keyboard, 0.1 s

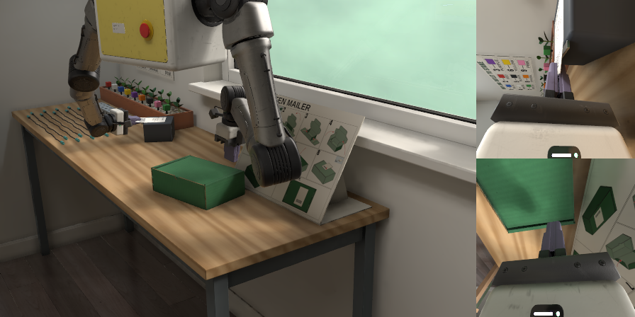R -36 513 1580, -12 98 13, 69 -1 73, 0. L -422 562 2229, 75 9 66, -12 99 0, 1. Base. Camera 1421, -1 31 95, 100 3 0

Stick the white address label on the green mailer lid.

L> r3 x1
